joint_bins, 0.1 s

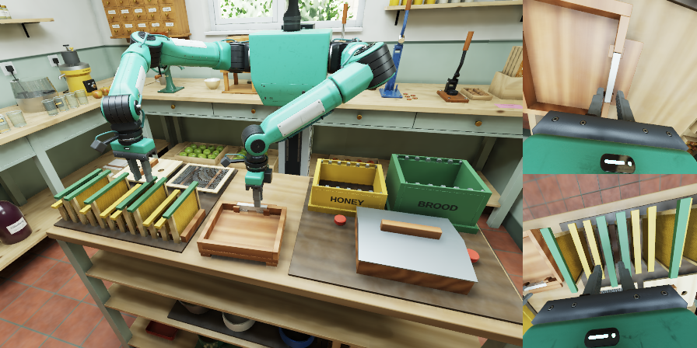R joints 104 34 -123 66 -69 73 26, 739 -320 183, 0 0 -100, 0 -100 0, 30. L joints 97 9 -121 77 -76 62 -23, 643 7 81, 0 0 -100, -100 -8 0, 24. Torso joints 662. Camera 1273 218 587, -81 -25 -52, -28 96 -4

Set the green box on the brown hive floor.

128 128 128 128 128 128 128 71 134 136 128 137 129 130 135 70 128
